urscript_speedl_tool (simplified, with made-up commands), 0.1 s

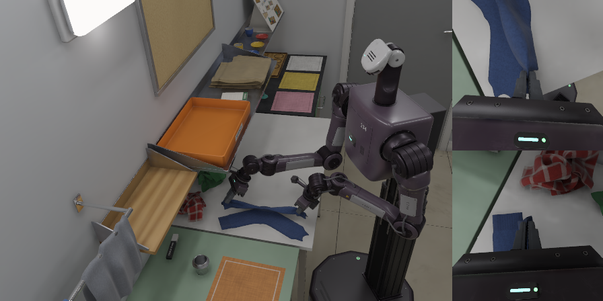R -99 1239 1304, -56 82 -12, -22 0 98, 3. L 211 1243 1216, -27 93 25, 69 0 73, 4. Base. Camera 1324, -5 59 80, 100 8 0

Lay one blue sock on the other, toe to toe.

right: speedl(in_tool([0.010, -0.028, 0.012, 0.00, 0.00, 0.00]), a=5)
right: rq_move(255)
left: speedl(in_tool([-0.017, -0.028, 0.002, 0.00, 0.00, 0.00]), a=5)
left: rq_move(240)
set_base([0.000, 0.000, 0.00])
